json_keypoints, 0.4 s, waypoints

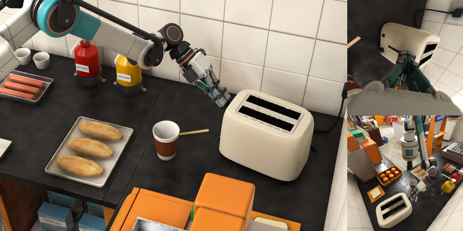R 882 59 177, 42 -64 -64, 36 -54 76, 0. Camera 153 -1072 1388, 32 65 -69, 90 -44 0
{"arm": {"points": [830.9, 135.5, 254.7, 878.1, 64.5, 169.7, 885.3, 53.7, 185.0]}}

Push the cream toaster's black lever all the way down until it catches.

{"arm": {"points": [830.2, 136.3, 206.1, 877.4, 65.6, 120.9, 884.5, 54.8, 136.1]}}
